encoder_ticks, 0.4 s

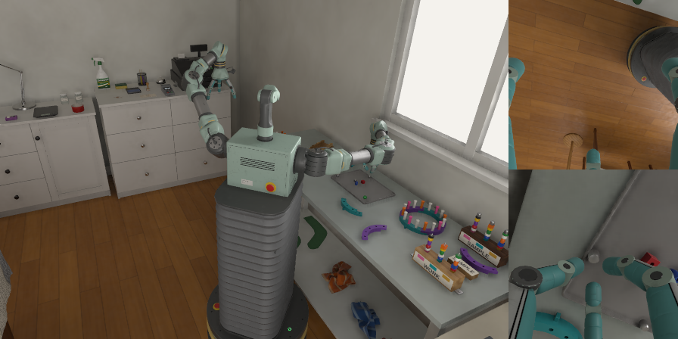R joints 83 49 -81 63 -132 111 23, 582 -440 59, 0 0 -100, -70 71 0, 23, tips 0 -20 147, 17 10 147, -17 10 147. L joints 142 42 -128 61 -111 138 -131, 498 415 398, 0 0 -100, 0 -100 0, 142, tips 0 82 147, 71 -41 147, -71 -41 147. Torso joints 318. Base. Camera -1323 -427 1044, 82 29 -49, 34 -94 2
2995,2609,1123,2766,552,3307,2306,23,0,-20,147,17,10,147,-17,10,147,3662,2525,588,2746,791,3614,563,142,0,82,147,71,-41,147,-71,-41,147,318,0,0,2048

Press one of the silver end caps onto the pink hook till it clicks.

2956,2605,1133,2762,551,3269,2331,23,0,-19,147,17,9,147,-17,9,147,3661,2525,588,2746,791,3613,563,142,0,82,147,71,-41,147,-71,-41,147,318,0,0,2048
